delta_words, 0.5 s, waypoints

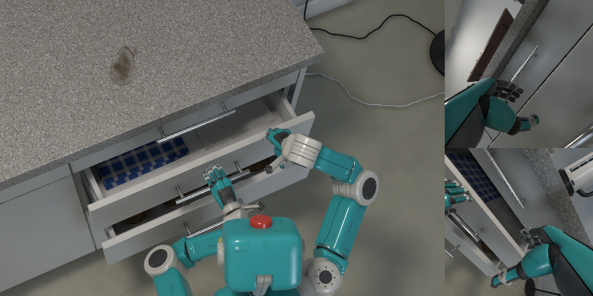R 200 1504 721, 0 100 -1, -44 1 90, 63, tips 10 -8 81, 14 69 82, 3 70 83, -8 70 80, -19 69 68. L 75 1602 702, -37 56 75, 25 83 -50, 36, tips 10 -7 82, 13 -53 82, 3 -53 82, -8 -53 80, -18 -53 72. Camera 2328, 5 90 43, 100 -6 0

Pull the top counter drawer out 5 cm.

R right 0 L left 34 up 72 away 69 tipaway 3 tipleft 2 close 5t500497501i500502501m500502501r500500500l500499500
